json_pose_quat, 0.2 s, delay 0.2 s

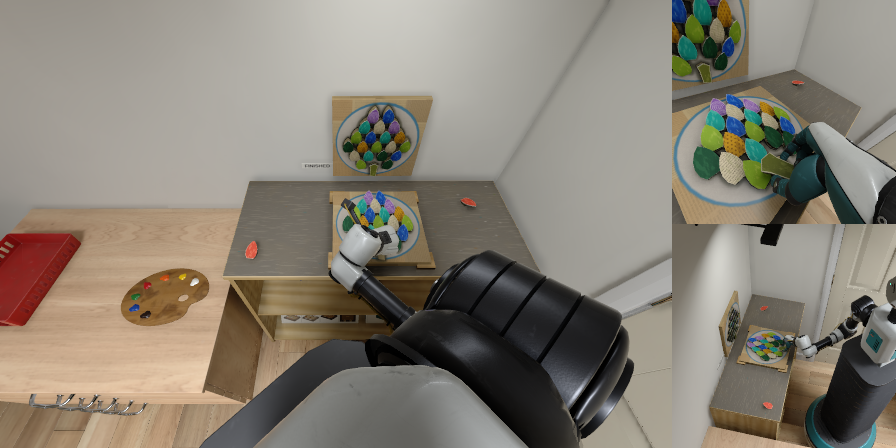R 320 -428 81, 37 -10 -93, -27 -96 0, 12, tips 15 28 124, 15 66 125, 7 44 68, -10 42 60, -22 40 54. Base. Head -40 52. Camera 47 -52 747, 47 -39 -79, -64 -77 0
{"arm": {"position": [0.320, -0.428, 0.081], "rotation": [0.024, 0.972, -0.134, 0.191], "gripper": 0.012, "thumb": [0.015, 0.028, 0.124], "index": [0.015, 0.066, 0.125], "middle": [0.007, 0.044, 0.068], "ring": [-0.010, 0.042, 0.060], "little": [-0.022, 0.040, 0.054]}, "base": [0.000, 0.000, 0.000], "head": [-0.699, 0.907]}

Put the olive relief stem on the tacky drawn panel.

{"arm": {"position": [0.301, -0.448, 0.070], "rotation": [0.062, 0.925, -0.329, 0.180], "gripper": 0.000, "thumb": [0.015, 0.032, 0.124], "index": [0.016, 0.062, 0.124], "little": [-0.021, 0.040, 0.054]}, "head": [-0.698, 0.906]}
